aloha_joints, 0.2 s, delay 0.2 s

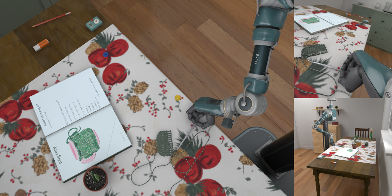R joints -36 44 -29 113 -34 -69 150, 250 -299 747, 43 10 -90, 23 -97 0, 0, tips 18 37 106, 19 52 108, 6 44 74, -10 40 66, -21 39 59. Torso joints 803. Camera 521 -145 1669, -19 -33 -92, -81 58 -4
[-0.622, 0.775, -0.501, 1.975, -0.595, -1.203, 2.615, 0.00, 0.018, 0.037, 0.106, 0.019, 0.052, 0.108, 0.006, 0.044, 0.074, -0.010, 0.040, 0.066, -0.021, 0.039, 0.059, 0.803]

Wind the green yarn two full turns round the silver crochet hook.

[-0.627, 0.777, -0.500, 1.979, -0.596, -1.204, 2.617, 0.00, 0.019, 0.044, 0.103, 0.021, 0.044, 0.104, 0.006, 0.044, 0.069, -0.010, 0.040, 0.061, -0.020, 0.040, 0.056, 0.803]
